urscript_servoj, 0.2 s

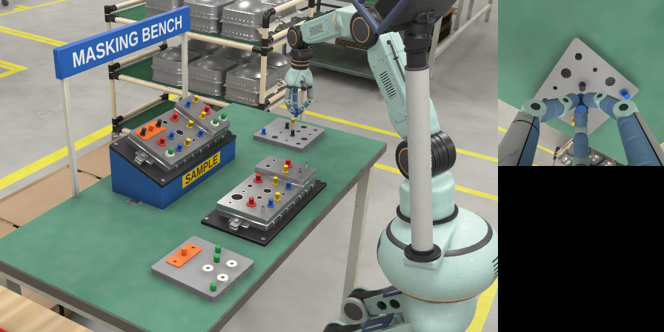R joints 28 22 84 6 64 -38, 463 -240 124, 0 0 -100, 99 14 0, 8, tips 0 -11 146, 10 6 147, -12 6 146. Torso joints 169. Base. Camera -379 1573 949, 43 -77 -46, -86 -51 4
servoj([0.4846, 0.3823, 1.4699, 0.1009, 1.1233, -0.6569])
rq_move(240)
set_thumb([0.000, -0.011, 0.146])
set_index([0.010, 0.006, 0.147])
set_middle([-0.012, 0.006, 0.146])
set_torso([0.169])
set_base([0.000, 0.000, 0.0000])

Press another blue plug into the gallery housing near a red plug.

servoj([0.4062, 0.2919, 1.5851, 0.0874, 1.0914, -0.6817])
rq_move(255)
set_thumb([0.000, -0.006, 0.143])
set_index([0.002, 0.001, 0.142])
set_middle([-0.005, 0.003, 0.143])
set_base([0.000, 0.000, -0.0001])
